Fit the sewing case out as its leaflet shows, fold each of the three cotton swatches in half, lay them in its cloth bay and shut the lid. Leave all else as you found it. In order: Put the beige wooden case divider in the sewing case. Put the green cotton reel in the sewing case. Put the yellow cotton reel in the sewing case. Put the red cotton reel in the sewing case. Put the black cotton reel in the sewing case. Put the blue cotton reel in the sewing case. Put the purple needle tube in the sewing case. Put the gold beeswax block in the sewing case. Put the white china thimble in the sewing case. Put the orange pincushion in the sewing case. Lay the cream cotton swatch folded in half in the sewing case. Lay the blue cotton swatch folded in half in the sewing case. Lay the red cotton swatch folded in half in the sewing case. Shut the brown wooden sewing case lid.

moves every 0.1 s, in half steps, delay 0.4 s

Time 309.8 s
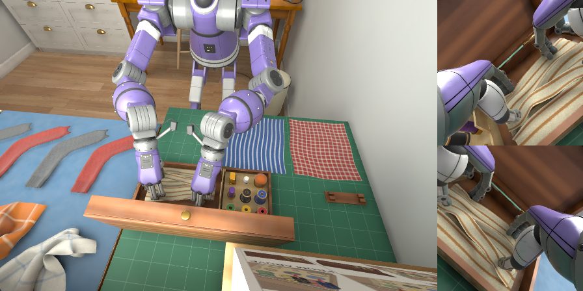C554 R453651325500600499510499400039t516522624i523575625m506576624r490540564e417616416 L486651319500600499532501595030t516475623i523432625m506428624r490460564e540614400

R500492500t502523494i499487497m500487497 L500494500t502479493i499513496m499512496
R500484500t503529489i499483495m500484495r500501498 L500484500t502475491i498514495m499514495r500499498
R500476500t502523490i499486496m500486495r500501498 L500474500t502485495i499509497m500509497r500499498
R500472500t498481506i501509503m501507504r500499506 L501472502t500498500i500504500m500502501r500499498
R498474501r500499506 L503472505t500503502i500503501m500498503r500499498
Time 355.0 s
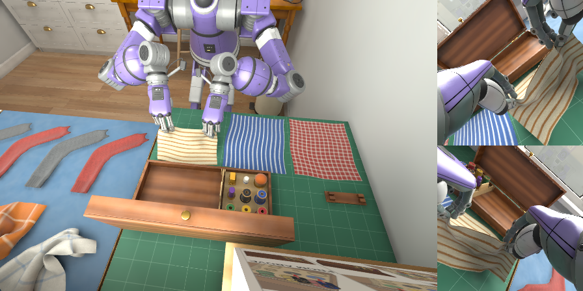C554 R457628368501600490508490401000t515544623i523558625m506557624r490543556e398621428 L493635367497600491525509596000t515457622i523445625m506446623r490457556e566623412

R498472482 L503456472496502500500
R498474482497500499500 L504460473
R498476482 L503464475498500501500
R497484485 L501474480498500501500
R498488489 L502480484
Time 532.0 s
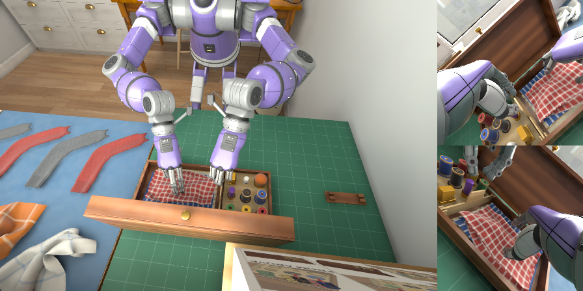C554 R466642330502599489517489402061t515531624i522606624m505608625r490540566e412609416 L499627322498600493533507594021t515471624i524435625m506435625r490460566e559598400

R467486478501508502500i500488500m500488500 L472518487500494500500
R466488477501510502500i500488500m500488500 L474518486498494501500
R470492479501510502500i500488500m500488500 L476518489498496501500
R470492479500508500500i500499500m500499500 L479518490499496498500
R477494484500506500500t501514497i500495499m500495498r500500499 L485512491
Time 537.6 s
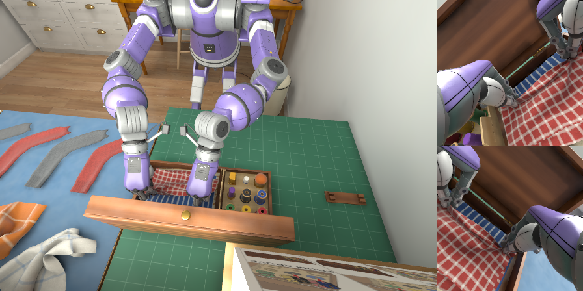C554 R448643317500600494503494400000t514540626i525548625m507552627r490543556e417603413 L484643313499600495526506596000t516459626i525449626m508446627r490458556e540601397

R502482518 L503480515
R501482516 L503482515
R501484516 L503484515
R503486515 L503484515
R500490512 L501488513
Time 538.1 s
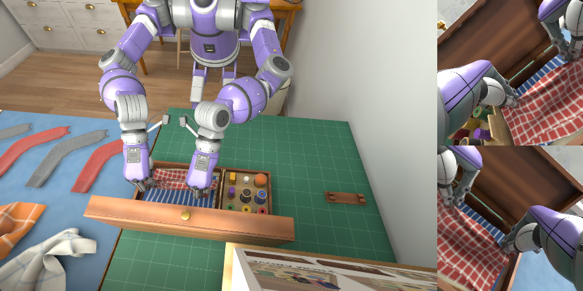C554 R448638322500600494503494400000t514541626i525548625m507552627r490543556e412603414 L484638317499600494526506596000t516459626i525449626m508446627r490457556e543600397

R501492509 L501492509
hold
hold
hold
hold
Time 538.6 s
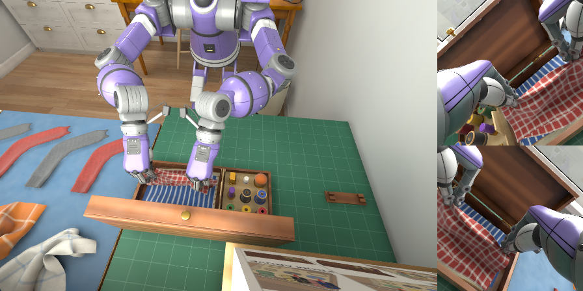C554 R449634325500600494503494400000t514540626i525548625m507552627r490543556e409603415 L484634320499600494526506596000t516459626i525449626m508446627r490457556e547599397

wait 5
L501500502
R500500504 L500500504
R502500511 L503500508
R501500516503500501500 L503500515503500501500
R500502519 L502502518504500500500
R501504521504500500500 L502504518
R501506521 L502508518502500499500
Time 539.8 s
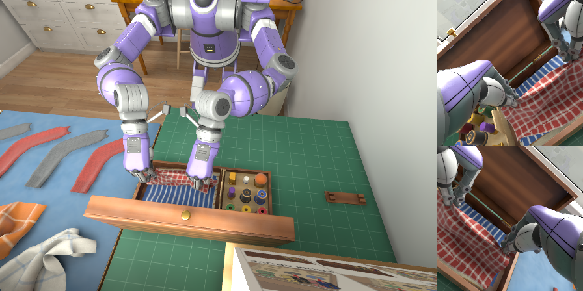C554 R449634326500600495503495400000t514541626i525548625m507552627r490543556e409603415 L484634321499600495526506596000t515459626i525449626m508446627r490457556e547600397

R502508518 L504510517502500499500
R501512516503500501500 L501512513504500500500
R500516512 L501514509
R500518507 L500518504
R499520503 L501520502
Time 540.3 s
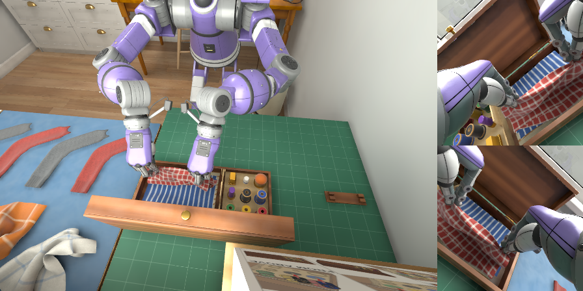C554 R450635331500600497503497400000t514541626i525548625m507552627r490543556e406604417 L485635325499600497526503597000t515459626i525449626m508446627r490457556e550601398

R500520500 L500520500
R500520500e498502501 L499518498e503502501
R501518497 L501516497
R499512498 L501512497
R499510498 L502510499
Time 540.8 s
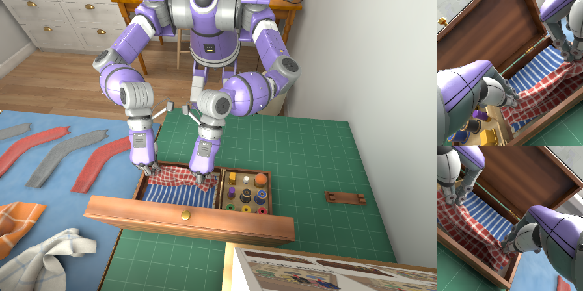C554 R450639333500600498503498400000t514541626i525548625m507552627r490543556e405607418 L485640327499600499526502597000t515459626i525449626m508446627r490457556e551603398

hold
hold
R500500500
hold
hold
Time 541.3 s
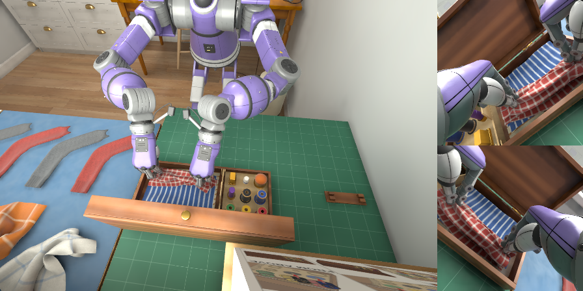C554 R450643333500600498503498400000t514541626i525548625m507552627r490543556e405607418 L485643327499600498526502597000t515459626i525449626m508446627r490457556e551604399

hold
hold
R500500500
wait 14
R499504498 L499504498
R500508496 L500508496
R499512491 L499512491
R498512489 L500512488
R499510487 L497510485
R496508483 L498506482497500499500
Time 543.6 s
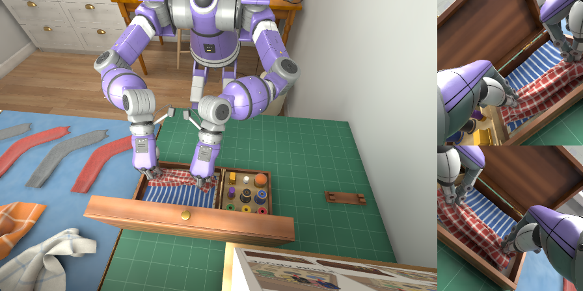C554 R450644332500600498503498400000t514541626i525548625m507552627r490543556e405608418 L485644326499600498526502597000t515459626i525449626m508446627r490457556e550604398

R497504481497500499500 L500504481
R498502482 L498502482
R498502482 L498502482498500501500
R497502481498500501500 L498502482497500502500
R497500481497500499500 L500502481
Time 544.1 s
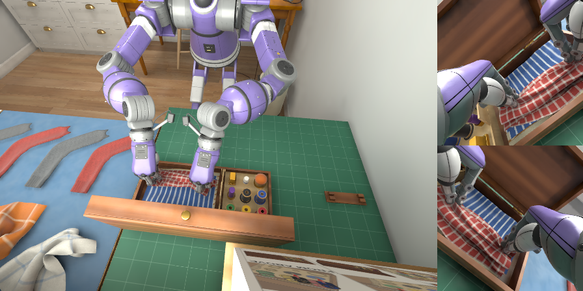C554 R449646328500600498503498400000t514541626i525548625m507552627r490543556e408608417 L485646322500600498526502597000t515459626i525449626m508446627r490457556e547605398

R498500482 L497502481
R496500483497500499500 L498502482497500499500
R497502485 L499502484
R500500488 L500500488
R499500491498500501500 L499500491498500501500
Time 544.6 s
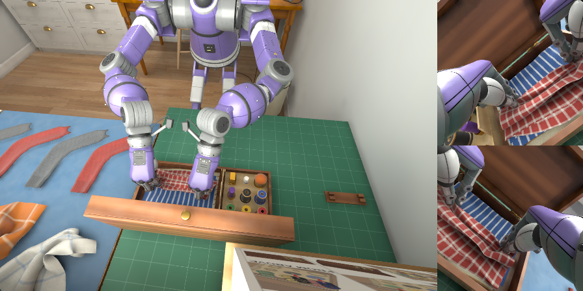C554 R449646323500600496503496400000t514541626i525548625m507552627r490543556e412607415 L484647318499600496526504596000t515459626i525449626m508446627r490457556e543604397

hold
hold
hold
hold
hold
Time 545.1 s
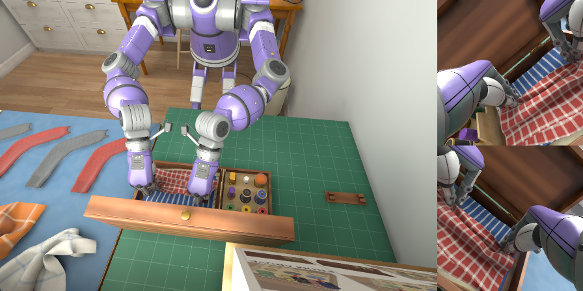C554 R448646320500600495503495400000t514541626i525548625m507552627r490543556e414607414 L484647315498600495526505596000t515459626i525449626m508446627r490457556e541604397

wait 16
R499494498 L501494497
R499488498 L501486497
R500480500 L500478496
R500474500 L499474498
R499472498 L499472498
R500472500 L500472500
R499472503 L500472500
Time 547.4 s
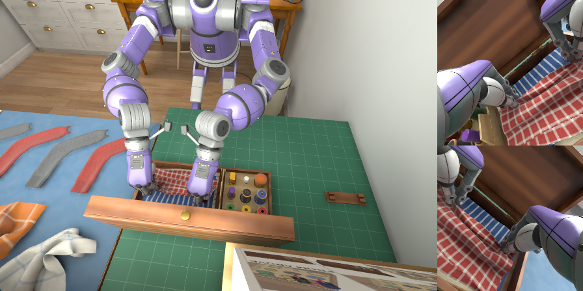C554 R448644320500600495503495400000t514541626i525548625m507552627r490543556e414606414 L484644314499600495526506596000t515458626i525449626m508446627r490457556e541603397

R499472503 L501472502
R499472506 L502472503
R500474507497500499500 L502472506497502499500
R501472509e485486503 L502470506e514484500
R501474509498502501500 L502472506498500501500e512484500
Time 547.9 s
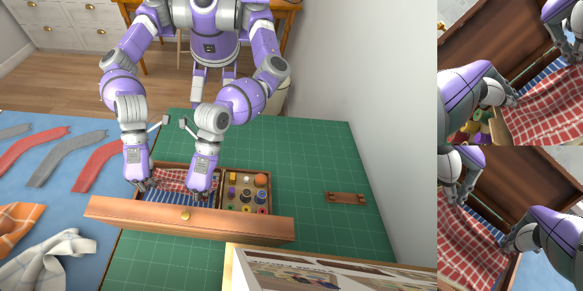C554 R448637321500600494503494400000t514541626i525548625m507552627r490543556e413602413 L484637314498600495526506596000t515458626i525449626m508446627r490457556e541599396

R501474509 L503474508498500501500e512488500
R500476512 L502474511498502501500
R500476512499500498500 L502476511
R500480512497500499500 L502478511
R501484509 L501484509498500501500
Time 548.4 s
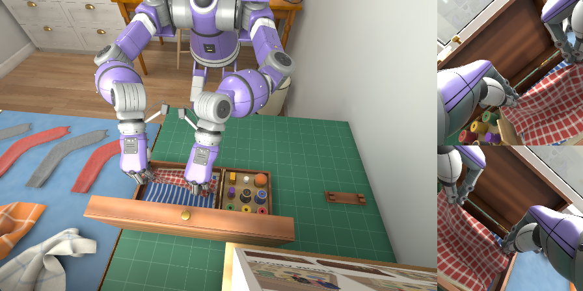C554 R449630323500600493502493400000t514541626i525548625m507552627r490543556e411599414 L484630316498600493527508596000t515458626i525449626m508446627r490457556e544596396

R500490504 L502490506
R499494503 L502496503
hold
hold
R500500500
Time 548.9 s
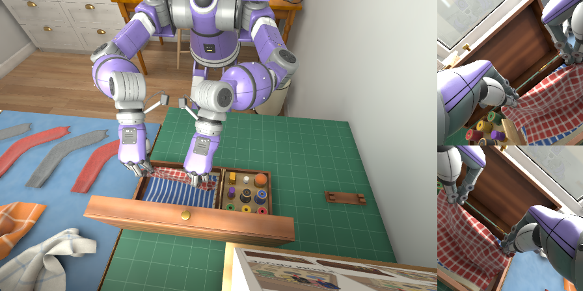C554 R449625325500600491502491400000t514541626i525548625m507552627r490543556e408598415 L484625318497600491527509596000t515458626i525449626m508446627r490457556e546595396

hold
hold
hold
hold
hold
hold
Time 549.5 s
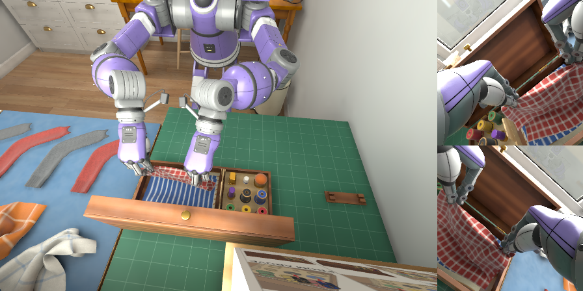C554 R449625325500600492502492400000t514541626i525548625m507552627r490543556e408598415 L484625318497600491527509596000t515458626i525449626m508446627r490457556e547595396

hold
hold
hold
hold
hold
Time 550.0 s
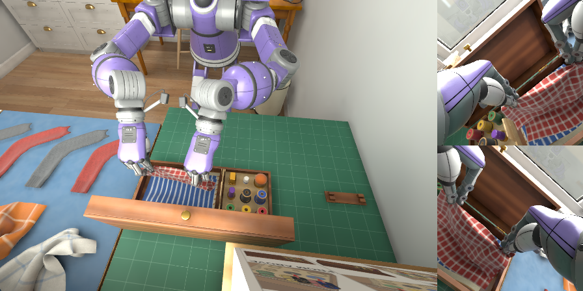C554 R449625325500600492502492400000t514541626i525548625m507552627r490543556e408598415 L484625318497600491527509596000t515458626i525449626m508446627r490457556e547595396

hold
hold
hold
hold
hold
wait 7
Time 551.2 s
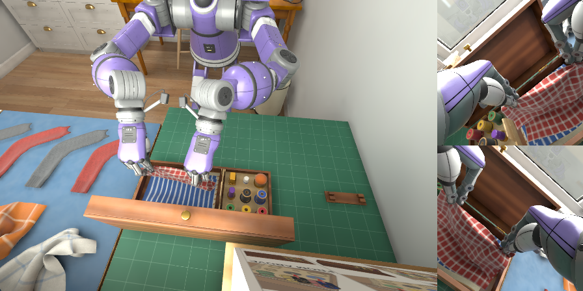C554 R449625325500600492502492400000t514541626i525548625m507552627r490543556e408598415 L484625318497600491527509596000t515458626i525449626m508446627r490457556e547595396

hold
R500500504 L500500504
R502500511497502499500 L502500511
R501502516 L504502517497500499500
R501504521497500499500 L502502522
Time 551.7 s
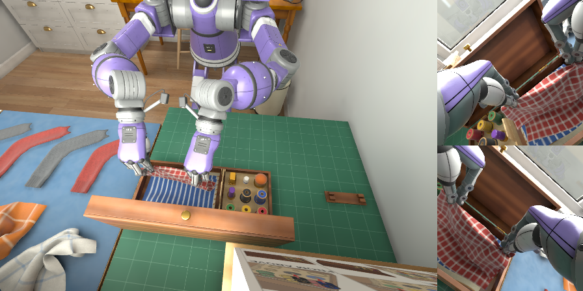C554 R449625325500600492502492400000t514541626i525548625m507552627r490543556e408598415 L484625318497600491527509596000t515458626i525449626m508446627r490457556e547595396

R502504522 L504504524498500501500
R502506522498500501500 L504504524498500501500
R503506519 L504506521498500501500
R501508516 L503508519498500501500
R500506512497500499500 L503508512
